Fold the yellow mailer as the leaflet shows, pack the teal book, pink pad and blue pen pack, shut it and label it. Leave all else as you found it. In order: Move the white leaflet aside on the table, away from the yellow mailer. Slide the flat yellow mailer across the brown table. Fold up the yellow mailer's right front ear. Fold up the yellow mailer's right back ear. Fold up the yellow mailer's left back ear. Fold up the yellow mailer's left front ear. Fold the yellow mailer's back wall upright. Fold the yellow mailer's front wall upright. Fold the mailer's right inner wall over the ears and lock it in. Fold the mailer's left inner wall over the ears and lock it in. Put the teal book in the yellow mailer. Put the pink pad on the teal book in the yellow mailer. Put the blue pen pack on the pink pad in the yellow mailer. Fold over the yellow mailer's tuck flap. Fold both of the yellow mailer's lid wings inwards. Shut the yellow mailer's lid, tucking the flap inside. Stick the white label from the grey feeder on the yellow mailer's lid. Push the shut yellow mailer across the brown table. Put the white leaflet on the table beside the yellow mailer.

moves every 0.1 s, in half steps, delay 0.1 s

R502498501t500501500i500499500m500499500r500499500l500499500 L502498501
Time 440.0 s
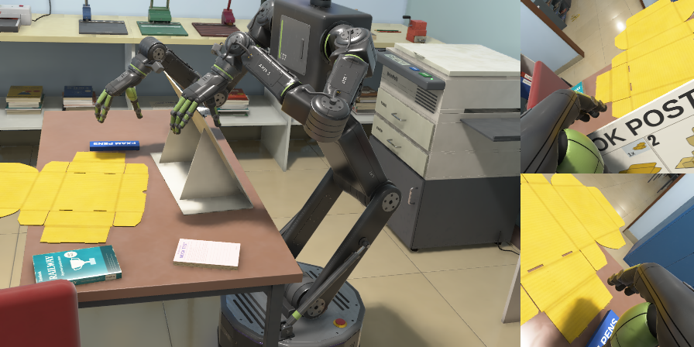C523 R407658695501600500412501453096t515488623i521606624m504606625r487607622l472604602e471651754 L469635625501600500589499546096t515512623i521394624m504394625r487393622l472396602e546611588

R503472504497504494500t500512501i500488501m500488500r500488500l500491505 L510496483500504500500
R505434507492508486500t500512501i500486501l500492504 L522492453500510500500
R507408508489512482500t500514501i500487500m500488500r500489500 L531490433500514500500
R508402507488512480500t500513500i500488500m500488500r500488500l501489503 L532490426500516500500
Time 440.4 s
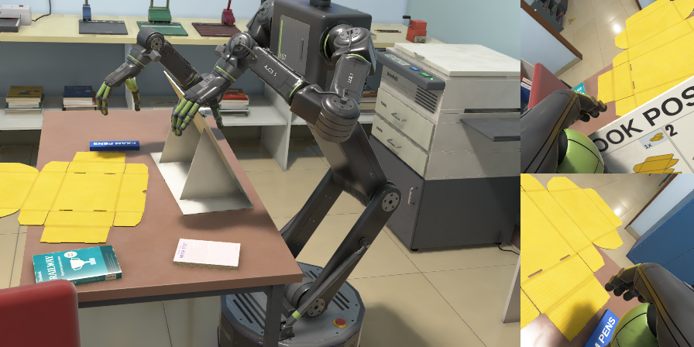C523 R407647696509599495410506458077t515501624i521591625m504594625r488594622l472594607e466646750 L472634616501600500591499540096t515512623i521394624m504394625r487393622l472396602e555609585

R508404507489512478500t500513500i500488500m500488500r500488500l500487502 L532494426500518500500
R509408505488512480500t500511500i500490500m500488500r500489500l500489501e450442488 L532500431499522502500
R514416499489512482500t500504500i500495500m500495500r500495500e438432532 L532508435499526502500
R518424496491512483500t500503500i500497500m500495500r500495500e438424557 L533514438500530500500
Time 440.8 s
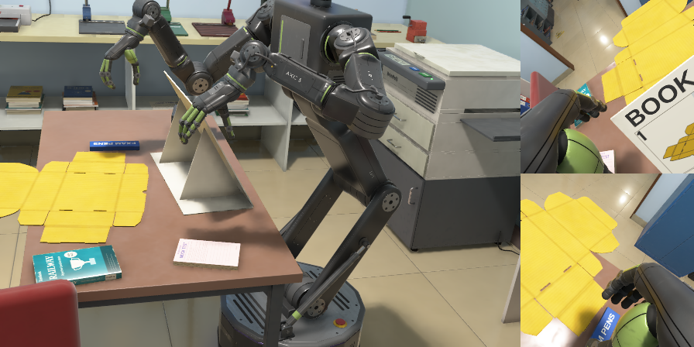C523 R410630696521597486408515464051t515514625i521579625m504581625r488582622l473580610e458638746 L478634602501600500596499528096t515512623i521394624m504394625r487393622l472396602e569605582

R525438491492510482500t500499500i500499500m500499500e452430549 L532520440498534499500
R531448481491508483500t500510499i500494499m500496499e465440531 L532522438498536499500
R538462469493506487500t500501500i500499500m500499500e476456514 L533524436500536500500
R545470461494506490500t501510499i500496500m500496500e484468496 L532524438500538500500
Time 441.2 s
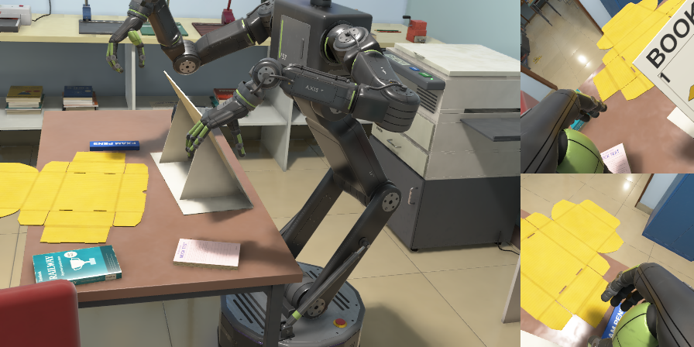C523 R416617692531593479408524469042t515519624i521575625m504577625r488578622l473580610e448624755 L485639588501600500600499503096t515512623i521394624m504394625r487393622l472396602e582601583

R552478451493506492500t500497500i500503500m500500501e490478485 L525518455499528502500
R558488445495504493500m500501500e492482482
R562496443495502493500i500503500e492478486 L503498499
R564502439496502495500e490472485 L500496504498502499500
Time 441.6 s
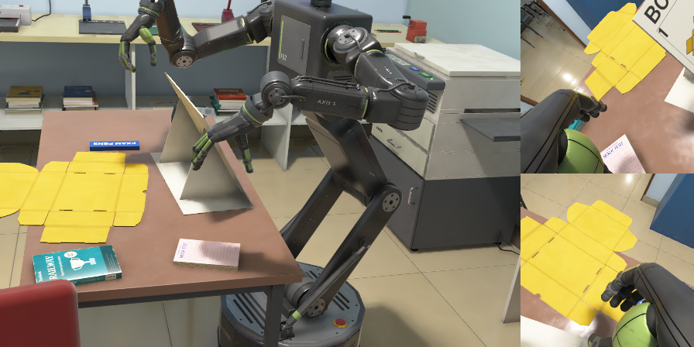C523 R427613681536590475408528472044t515518624i521577625m504577625r488578622l473580610e445618753 L489642580500600500599500487096t515512623i521394624m504394625r487393622l472396602e587599583

R566504436496504495500e489466482
R568506435496504495500e489462478
R568504435496502495500e490454474
R567506434496502495500e491450467
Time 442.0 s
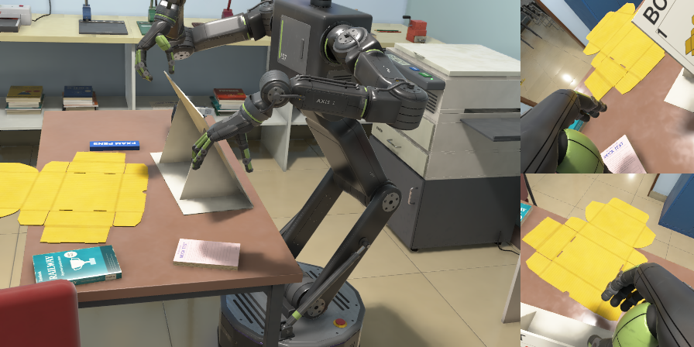C523 R442615667538588472409531473046t515517624i521577625m504577625r488578622l473580610e443611750 L488642580501600500599499486096t515512623i521394624m504394625r487393622l472396602e587599583

R549504454497502496500e494462474
R521500482
R504498500
hold
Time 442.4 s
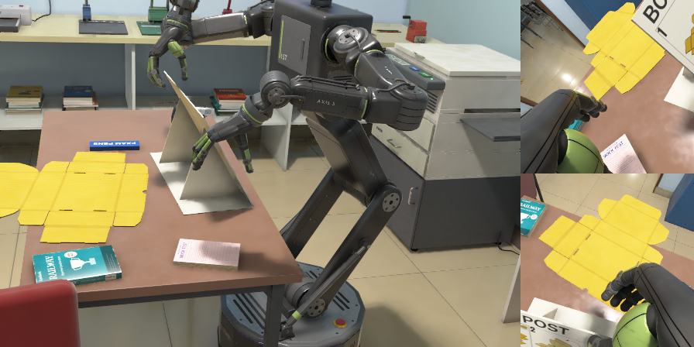C523 R450616658539587471409532474046t515517624i521577625m504577625r488578622l473580610e441604745 L489642580501600500599499487096t515512623i521394624m504394625r487393622l472396602e587599583

hold
hold
hold
R503496504 L503496504
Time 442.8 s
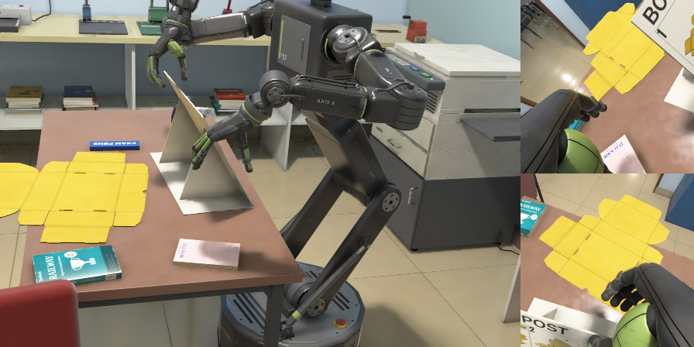C523 R450616658539587471409532474046t515517624i521577625m504577625r488578622l473580610e441604745 L488642580501600500599499486096t515512623i521394624m504394625r487393622l472396602e587599583

R502494505
hold
hold
hold
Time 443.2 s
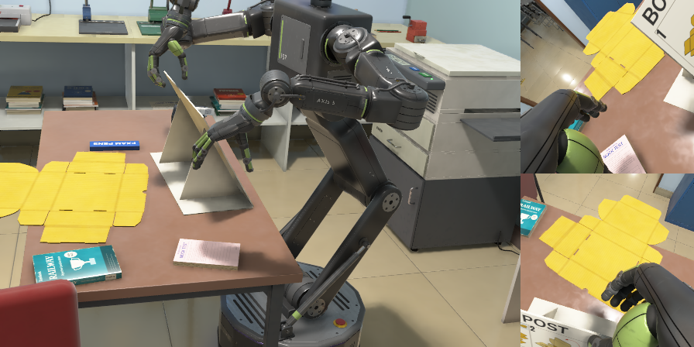C523 R450615658539587471409532474046t515517624i521577625m504577625r488578622l473580610e441604745 L489642581501600500599499487096t515512623i521394624m504394625r487393622l472396602e587599583

R510514506t500501500m500499500r500496500l500496500
R518526508t500508500i500497500m500498500r500494500l500494500
R520532509t500505500i500496500m500495500r500496500l500498500
R518528508t500504500i500496500m500495500r500495500l500497500
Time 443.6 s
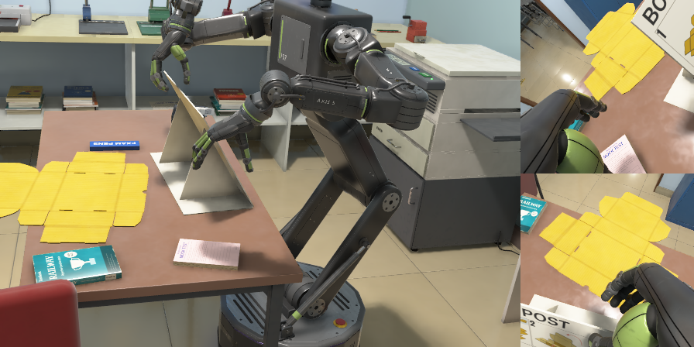C523 R452619659539587471409532474040t515521624i521576625m504576625r488573622l473575610e442606746 L489642581501600500599499487096t515512623i521394624m504394625r487393622l472396602e587599583

R518528508t500503500i500496500m500495500r500496500l500497500
R517528510i500496500m500495500r500495500
R516526509t500503500i500496500m500495500r500496500l500496500
R514524508t500503500i500496500m500496500l500496500
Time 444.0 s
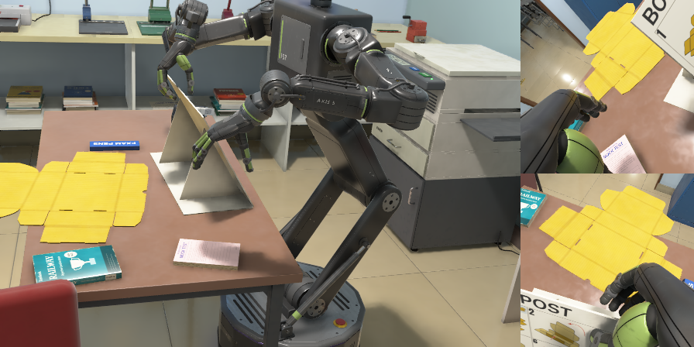C523 R456626660539587471409532474030t515524624i521570625m504569625r488568622l473572610e443610748 L489642581501600500599499487096t515512623i521394624m504394625r487393622l472396602e587599583

R510514506t500503500i500496500
Rt500508498i500496499m500498499
Rt500501500i500498500m500499500
Rt500507498i500497499m500498499r500498500l500497500
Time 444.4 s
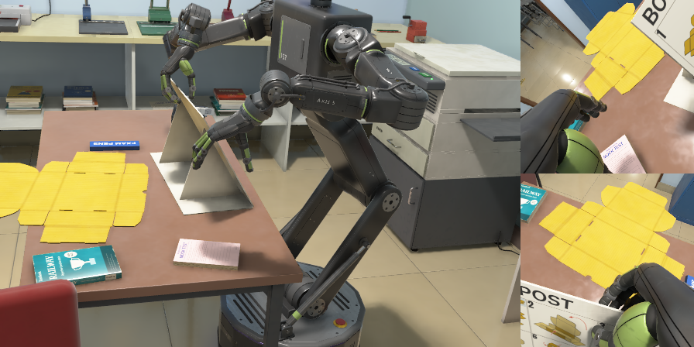C523 R457628661539587471409532474020t515530623i521565625m504566625r488566622l473569610e443612749 L489642581501600500599499487096t515512623i521394624m504394625r487393622l472396602e587599583

Rt500500501i500498501m500498501
Rt501508498i500497499m500498499
Rt500498502i500500501m500499501
Rt500506498i500497499m500498499r500497500l500497500
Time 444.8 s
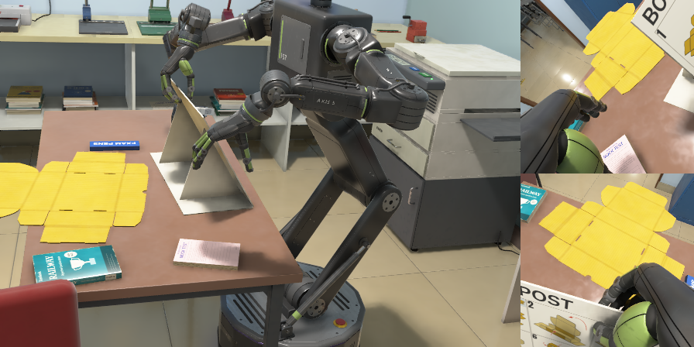C523 R457628661539587471409532474013t516534623i521562624m504563625r488564622l473566610e443612749 L489642581501600500599499487096t515512623i521394624m504394625r487393622l472396602e587599583

Rt499498502i500499501m500498501
Rt500508498i500496499m500497499
Rt500497501i500500501m500499500
Rt501506498i500496499m500498499r500498500l500498500
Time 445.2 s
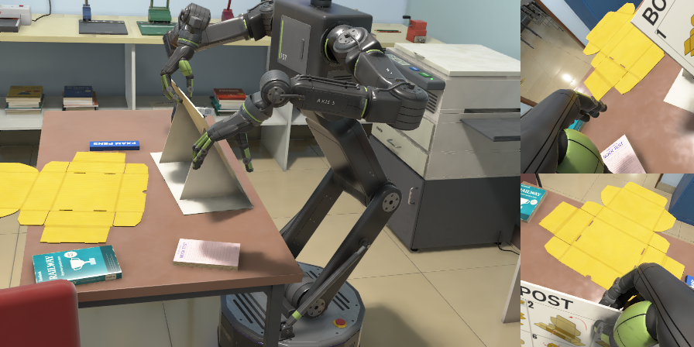C523 R457628661539587471409532474009t515537623i521560625m504561625r488562622l473563610e443612749 L489642581501600500599499487096t515512623i521394624m504394625r487393622l472396602e587599583

Rt502514495i500492498m500496499r500497500l500497500
Rt503525489i499487495m500493497r500498500l500499500
Rt502522490r500496500l500497500
Rt501516493m500497499 L501498503
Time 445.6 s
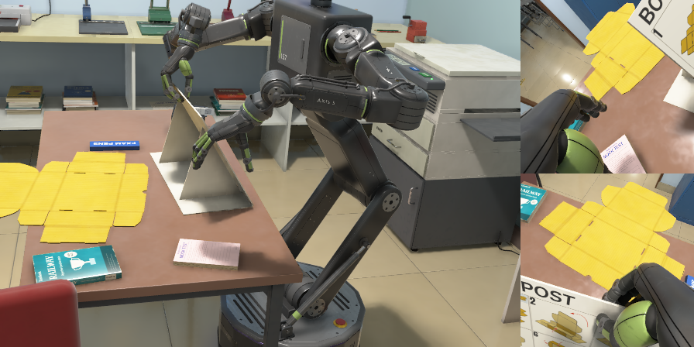C523 R458628661539587471409532474000t516544621i520557624m504557623r488559622l472561610e443612749 L489642581501600500599499487096t515512623i521394624m504394625r487393622l472396602e587599583

Rt502518491i500487494m500495498
Rt503520490r500495498l501497499
Rt503522489i500485494m501493498r501494498
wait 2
R501494503t502523488i498485493m500493497r500496498l500499500
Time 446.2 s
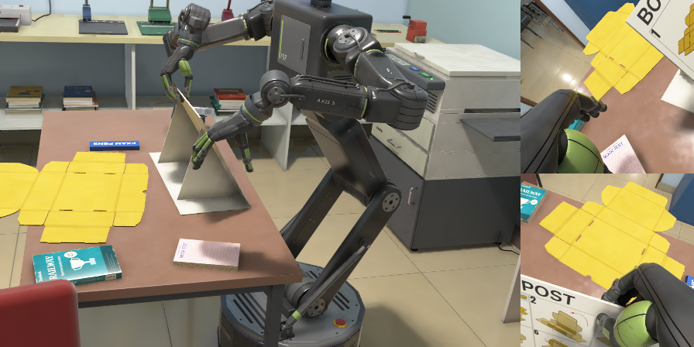C523 R457628661539587471409532474000t516544621i522556624m505556624r488556622l473559609e443612749 L489642581501600500599499487096t515512623i521394624m504394625r487393622l472396602e587599583

R497484501
R495470502
R495464502t503524488i499484493m500493497l500498499
R495462502e490462497
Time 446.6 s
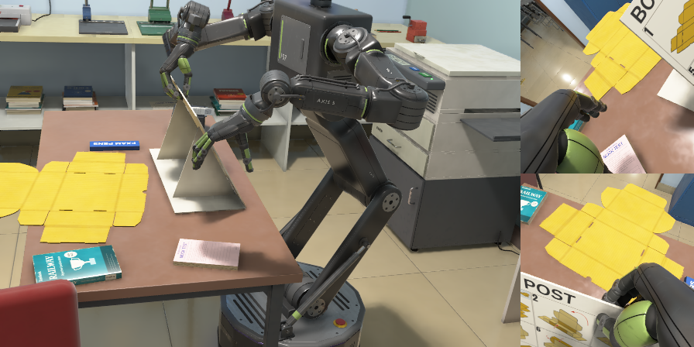C523 R457626661539587471409532474000t516544622i521556624m504556624r487556622l473558609e443611748 L489642581501600500599499487096t515512623i521394624m504394625r487393622l472396602e587599583

R494462499e487452502
R493462501e490462501
R495464502501500498500e495474493
R495462502e496476491
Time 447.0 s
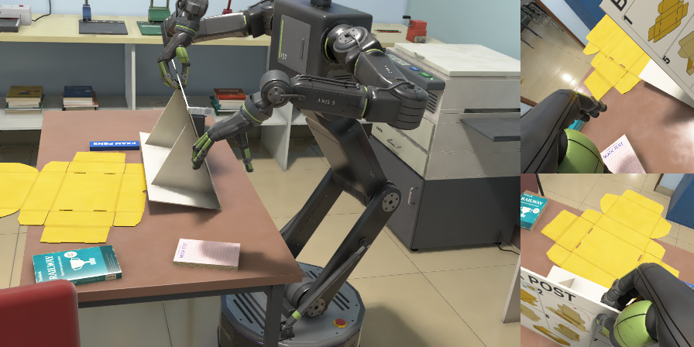C523 R455619660539587471409532474000t517544622i521556624m504556624r487555621l473556608e441603748 L489642581501600500599499487096t515512623i521394624m504394625r487393622l472396602e587599583

R496464500e494464499
R496466500e494460503
R496476503e496474503
Rt502525487i498483493m501493497r500499500e498490503
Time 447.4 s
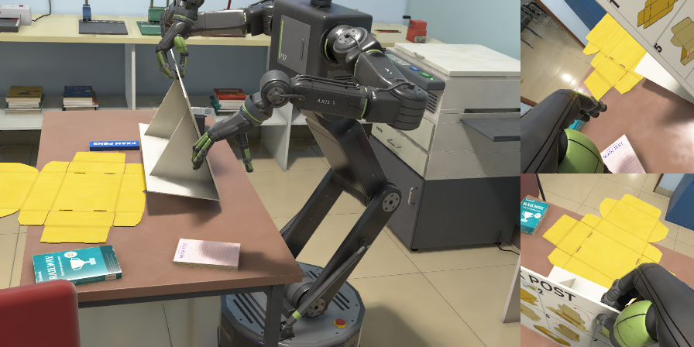C523 R454612660540587471409533474000t517544622i521556624m504556624r488555621l473556608e440596747 L489642581501600500599499487096t515512623i521394624m504394625r487393622l472396602e587599583

hold
R501496503
R494496506
R464492519498506499500
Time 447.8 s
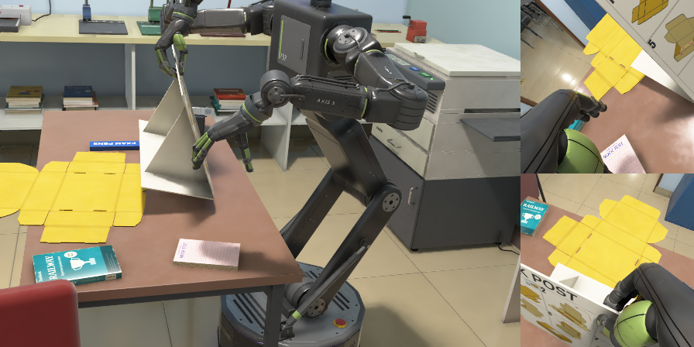C523 R454611660540587471409533474000t515543622i517556624m505555624r487555621l473556608e440594747 L489642581501600500599499487096t515512623i521394624m504394625r487393622l472396602e587599583

R430490534498510499500
R411490544500512500500i503482493m500492497r500498499
R408490545500514500500
R409488543500514500500
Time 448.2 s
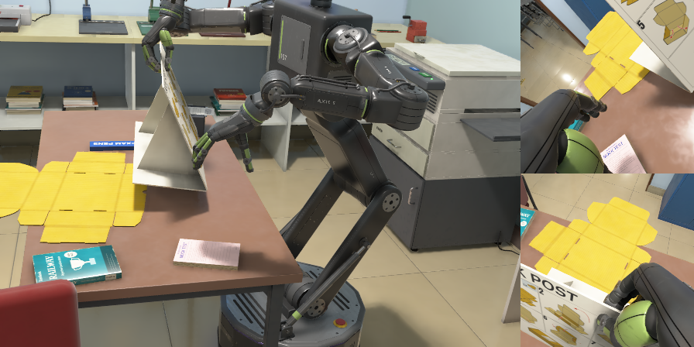C523 R441610665538587469408533479000t516544622i520556625m505555624r487555621l473556608e439595754 L489642581501600500599499487096t515512623i521394624m504394625r487393622l472396602e587599583

R413488541500514500500t501527486i494485493m500493496
R413486541500514500500
R414488543499514502500
R416490547499516502500
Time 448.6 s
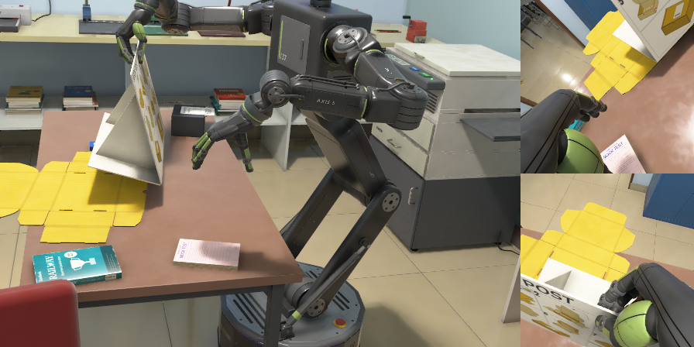C523 R419608674535587464406534490000t515542623i521555625m504555624r487555621l473556608e439593762 L489642581501600500599499487096t515512623i521394624m504394625r487393622l472396602e587599583

R419492551500516500500t505527486i499483492r501499500
R424492554500518500500
R431492558500520500500e502488522
R436494565500520500500e503490527
